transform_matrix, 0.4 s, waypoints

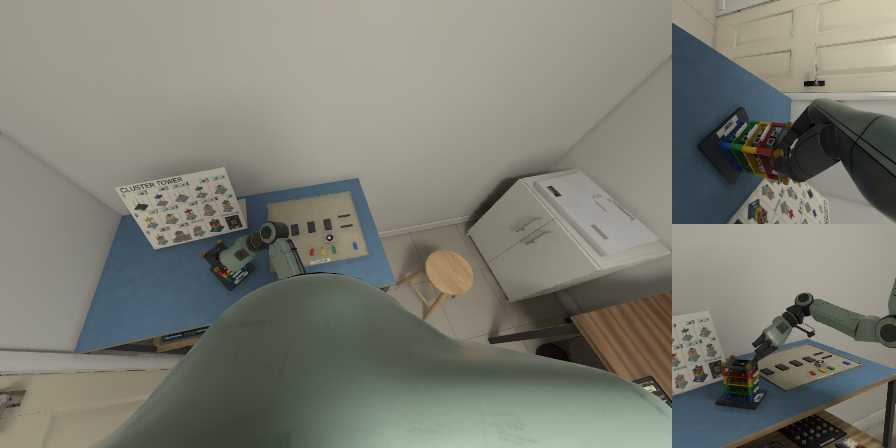R 516 298 156, 55 47 -69, -64 77 1, 3, tips 19 40 149, 21 70 150, 8 53 77, -14 51 68. Base. Camera 97 -14 941, 52 -11 -85, -20 -98 0
matrix: -0.535 -0.642 0.549 0.516 -0.439 0.766 0.469 0.298 -0.722 0.010 -0.692 0.156; gripper: 0.003; thumb: 0.019 0.040 0.149; index: 0.021 0.070 0.150; middle: 0.008 0.053 0.077; ring: -0.014 0.051 0.068
base: 0.000 0.000 0.000

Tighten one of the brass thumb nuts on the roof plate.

matrix: -0.579 -0.555 0.598 0.515 -0.383 0.832 0.401 0.297 -0.720 0.004 -0.694 0.155; gripper: 0.000; thumb: 0.024 0.072 0.136; index: 0.027 0.040 0.136; middle: 0.008 0.053 0.076
base: 0.000 0.000 -0.001
